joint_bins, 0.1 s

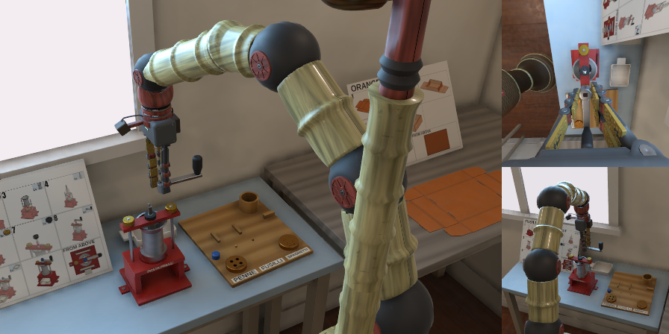R joints 1 22 23 74 -1 62 101, 686 -13 295, -1 -1 -100, 98 -21 -1, 24. Torso joints 272. Camera -304 641 1118, 61 -57 -55, -67 -74 3

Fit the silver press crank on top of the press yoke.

127 129 128 128 128 127 129 0 128
